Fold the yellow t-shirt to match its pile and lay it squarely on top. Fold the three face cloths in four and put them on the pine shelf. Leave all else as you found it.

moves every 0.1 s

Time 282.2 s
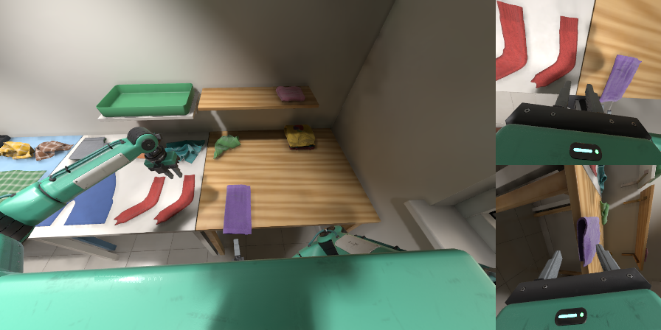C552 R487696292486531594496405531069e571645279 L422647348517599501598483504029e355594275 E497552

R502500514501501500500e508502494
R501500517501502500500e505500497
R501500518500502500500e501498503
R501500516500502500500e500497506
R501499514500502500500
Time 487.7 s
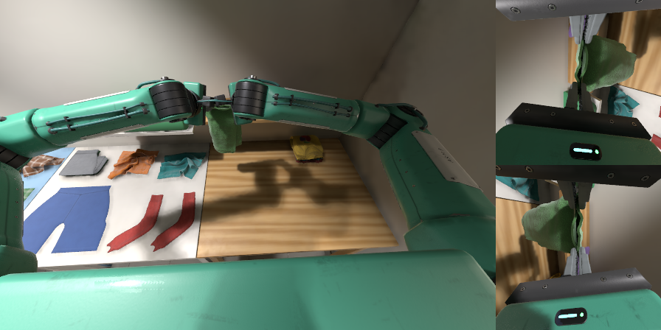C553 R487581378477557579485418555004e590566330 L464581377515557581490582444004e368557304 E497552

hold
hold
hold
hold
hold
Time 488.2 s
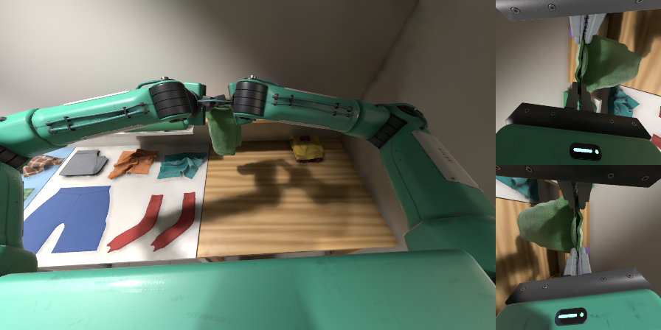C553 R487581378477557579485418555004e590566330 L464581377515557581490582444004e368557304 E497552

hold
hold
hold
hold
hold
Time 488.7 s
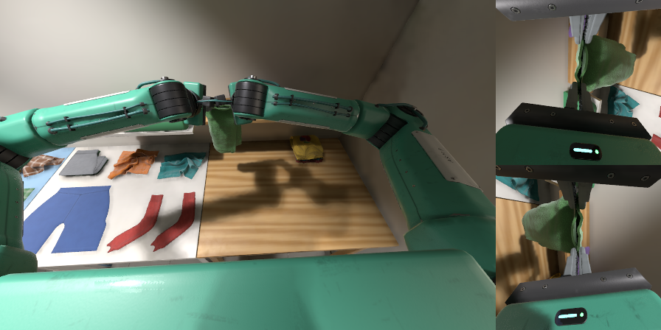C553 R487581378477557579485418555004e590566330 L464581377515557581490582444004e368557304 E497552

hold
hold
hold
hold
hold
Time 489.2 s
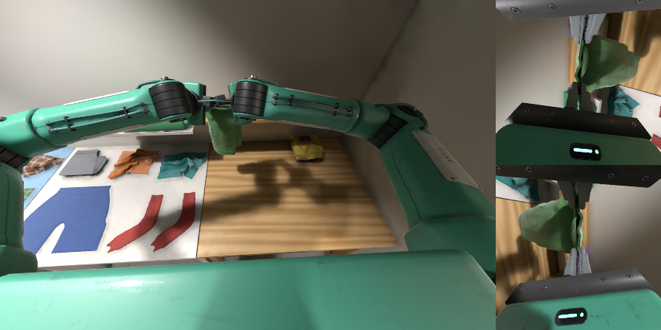C553 R487581378477557579485418555004e590566330 L464581377515557581490582444004e368557304 E497552

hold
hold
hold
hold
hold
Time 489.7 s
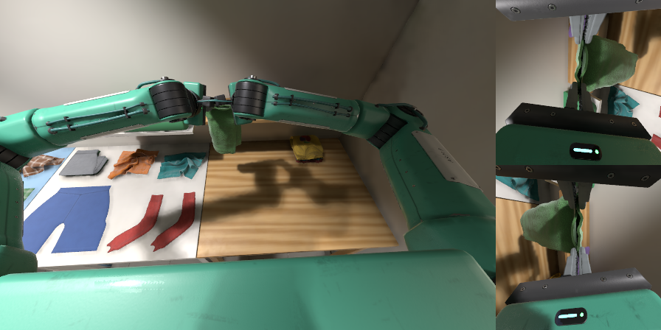C553 R487581378477557579485418555004e590566330 L464581377515557581490582444004e368557304 E497552

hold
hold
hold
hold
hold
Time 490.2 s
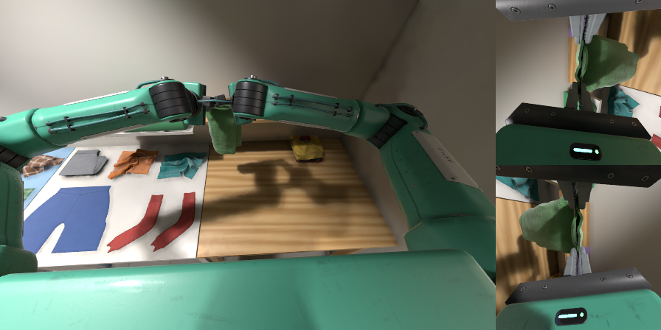C553 R487581378477557579485418555004e590566330 L464581377515557581490582444004e368557304 E497552

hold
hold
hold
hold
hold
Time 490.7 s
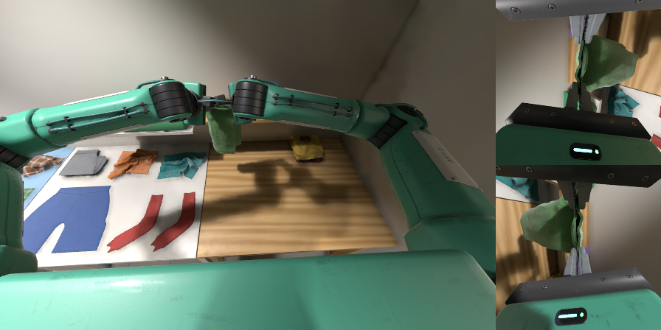C553 R487581378477557579485418555004e590566330 L464581377515557581490582444004e368557304 E497552

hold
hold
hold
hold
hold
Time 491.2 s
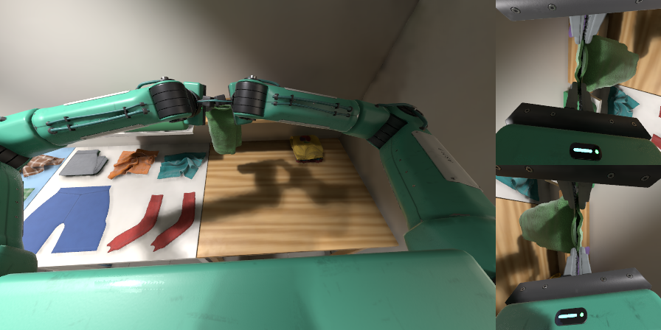C553 R487581378477557579485418555004e590566330 L464581377515557581490582444004e368557304 E497552

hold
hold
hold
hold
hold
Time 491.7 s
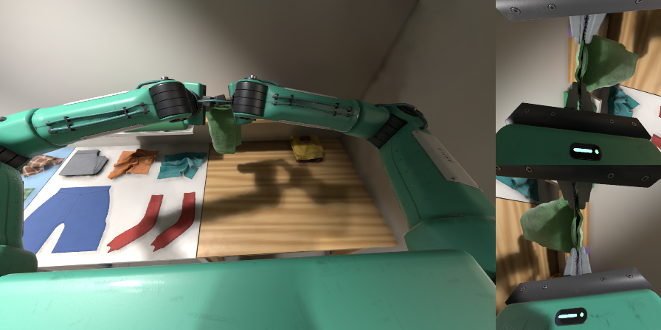C553 R487581378477557579485418555004e590566330 L464581377515557581490582444004e368557304 E497552

R500503503 L500503503
R500507507 L500507507
R500512513 L499511513
R499514517 L499514517
R499514519 L499514518
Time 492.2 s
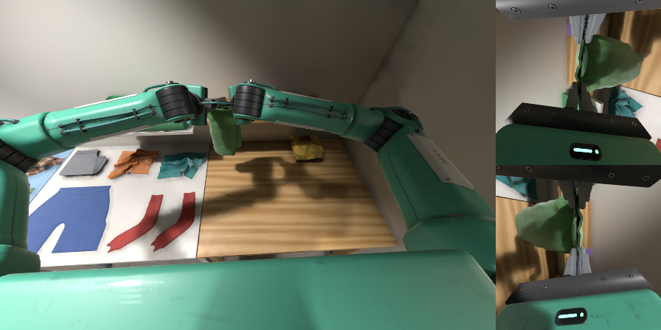C553 R486586384477557579484418555004e589569330 L464587383515557581490582444004e369560304 E497552

R499513519 L499512518
R499511519 L499511519
R500510519 L499510520
R500509520 L499508520500499500500
R499507521 L499507521
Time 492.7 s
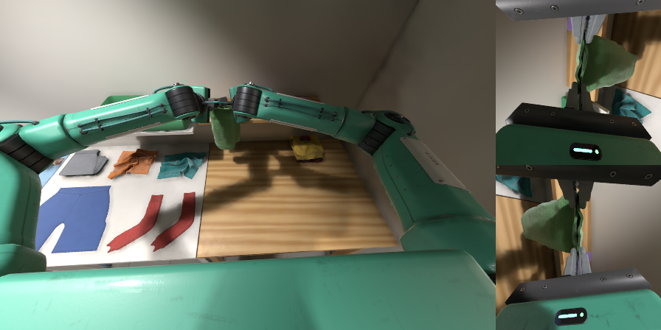C553 R486592396478557579484418555004e588572330 L463592395514557581490582444004e372564306 E497552

R499506522 L499507522
R499505523 L499506522e509501507
R500505523501500500500 L499505522e509500507
R500503523 L499503523501500500500e511501508
R499502523 L499501523
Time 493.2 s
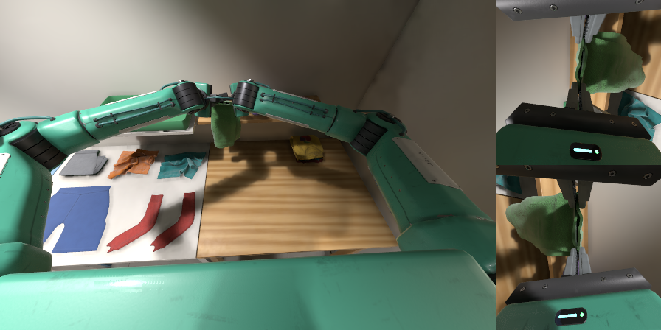C553 R485596409477556579484417554004e584573331 L462596408514556581490583444004e377564310 E497552

R499499523 L500500523
R500496522501500500500e490495503 L499497522501500500500
R499493521e489494503 L499493522
R499491521501500501500e488495503 L499490522
R500489522e488493503 L500489521
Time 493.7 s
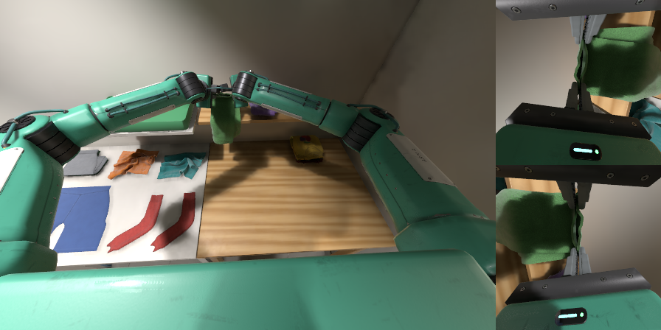C553 R484594421477555580485417553004e578571332 L462594420515556582490583445004e382564314 E497552

R500488522501500500500 L500488521501500500500
R499487522 L499487522
R499488520 L499488521
R499488520 L499488520
R500487520 L500487519
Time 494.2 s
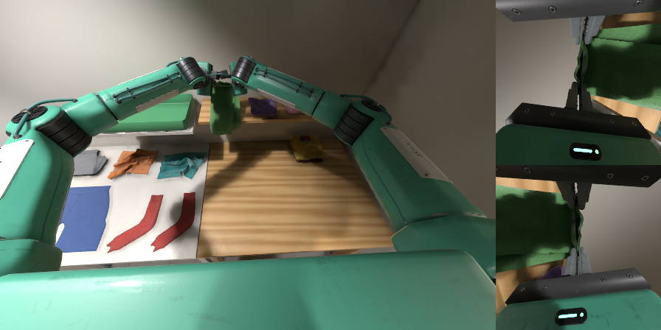C553 R484587434477555580485416553004e571566334 L461587433515555582491584446004e389560318 E497552

R500486519 L499487519
R500487517 L500487518
R500488515 L500488515
R500490512 L500490511
R500492507 L500492507
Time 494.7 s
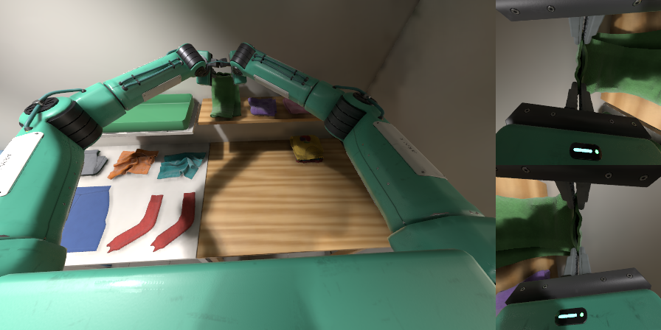C553 R483582443477555580485416553004e563562335 L460582442515555582490584446004e396557321 E497552

R501495502 L500495503
R501497499
L501499498
hold
hold
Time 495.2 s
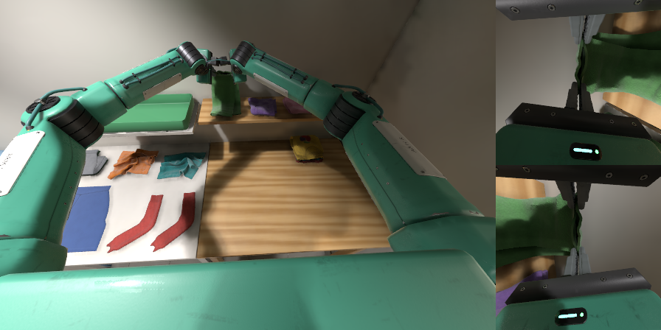C553 R483581444477555581485416553004e563561335 L460581443515555582491584446004e397557321 E497552

hold
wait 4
R501494498 L501494498
R501488497 L501488497
R501481497 L501481497e503490502
R500477497e495494499 L500478497e504488502
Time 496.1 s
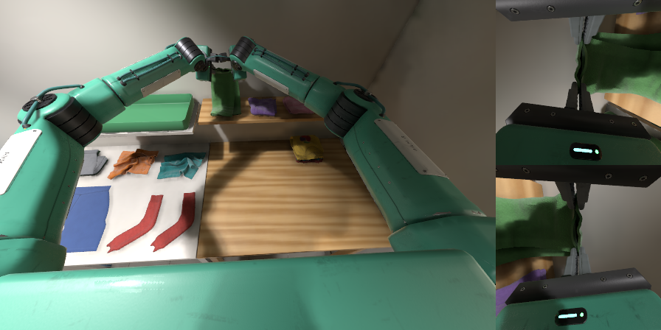C553 R483577444477555581485416553004e563559335 L461578442515555582491584446004e397555321 E497552

R500476497e494487501 L500475497e505488502
R501477498 L501476498e506490501
R501474500 L501474499
R501476499 L501476500
R501475500 L501475501
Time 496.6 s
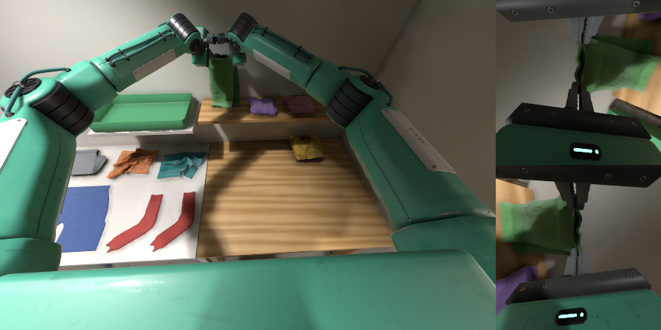C553 R483565444477555580485416553004e561552335 L460565442515555582491584446004e398547321 E497552

R501476502 L501477502
R501478503 L501477502
R500480502 L500480502
R501484501501500500500 L500485502
R501489500 L500488501
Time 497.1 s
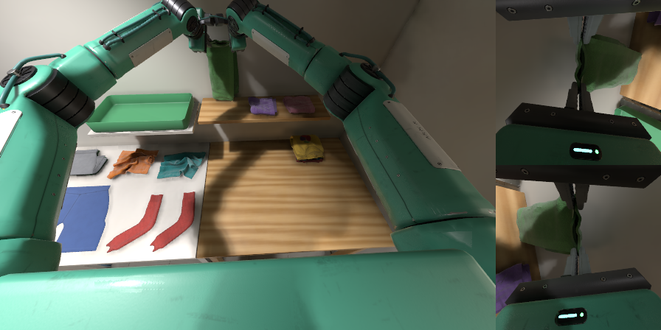C553 R483554446477555580485416553004e557546335 L460554444515555582491584446004e401542322 E497552

R501494500
R501497499 L501497498
L501499498
hold
hold
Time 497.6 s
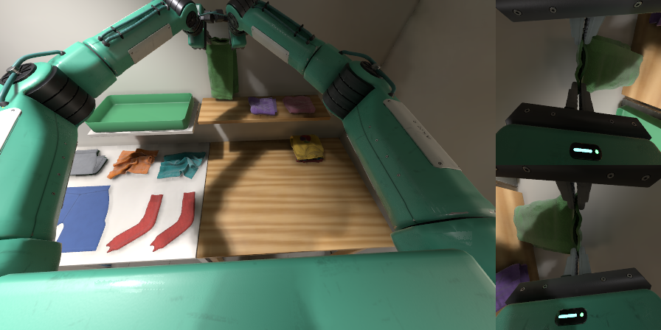C553 R483552446477554581485416552004e557545334 L460552445515555582491584446004e402542322 E497552

hold
hold
hold
hold
hold
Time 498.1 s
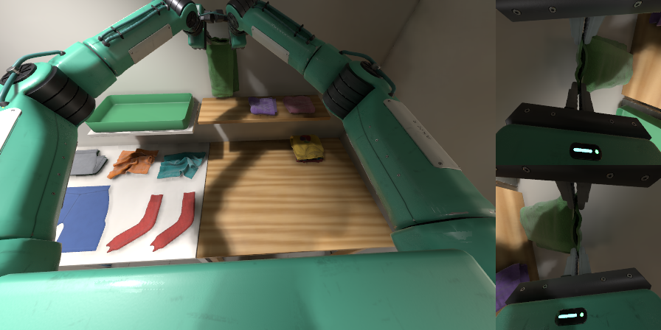C553 R483552446477554581485416552004e557545334 L460552445515555582490584446004e402542322 E497552

hold
hold
hold
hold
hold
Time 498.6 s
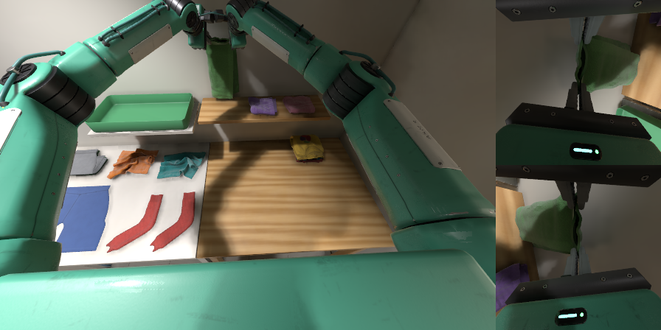C553 R483552446477554581485416552004e557545334 L460552445515555582491584446004e402542322 E497552

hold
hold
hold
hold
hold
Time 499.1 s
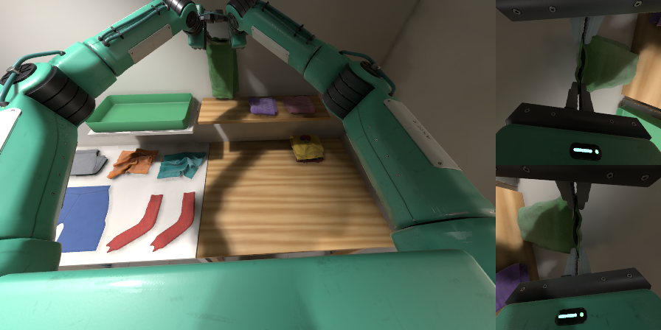C553 R483552446477554581485416552004e557545334 L460552445515555582491584446004e402542322 E497552

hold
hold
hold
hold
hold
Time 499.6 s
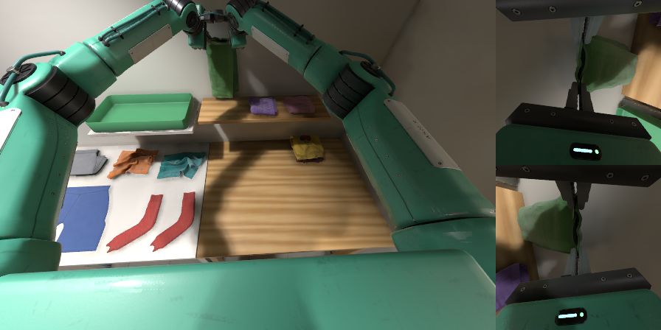C553 R483552446477554581485416552004e557545334 L460552445515555582491584446004e402542322 E497552

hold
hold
R501502497 L501503497
R501507495 L501507496
R501511493 L500511495
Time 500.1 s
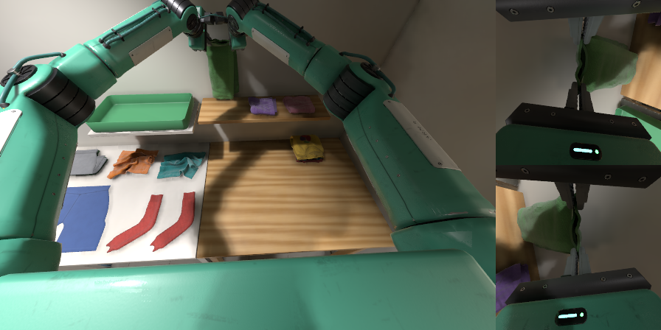C553 R483553446477554581485416552004e557546335 L460554444515555582491584446004e401543322 E497552

R500512491e504506501 L500512492
R498511489499500500500e503505500 L498511488
R495509486e502504500 L494508485
R493508484e501507500 L493508484500500500500
R494507483e501507501 L493507484
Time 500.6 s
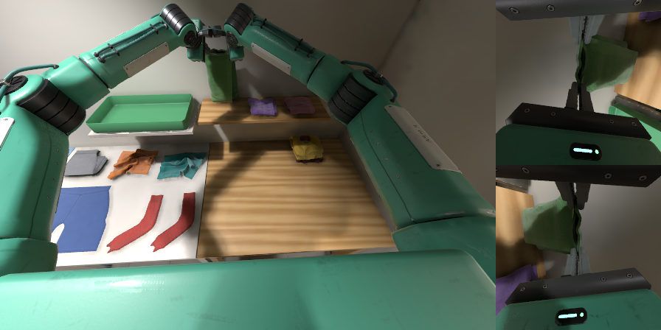C553 R481560440477554581485416552004e561550335 L458560439515554583491584446004e394546320 E497552

R495510484e504508499 L495509484
R496509485 L497508485
R497509485 L497509485
R498508484 L498509485
R499509484 L498509484e492502496
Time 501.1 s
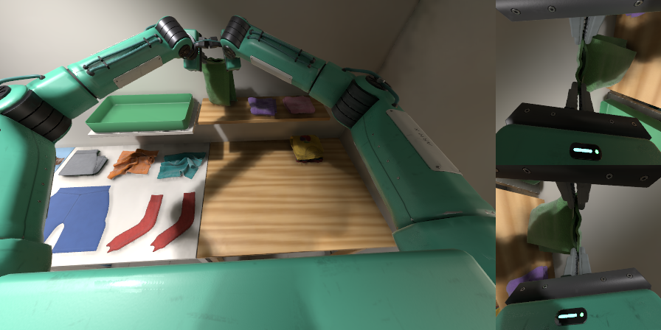C553 R478565433477554581485416552004e565553335 L455565431514554583491584446004e386549316 E497552

R499509484 L499509484
R500510484499500500500 L500508485499500500500
R500509485 L501509485
R501510486499500499500 L500509485499500500500
R501510485 L500510485499500501500
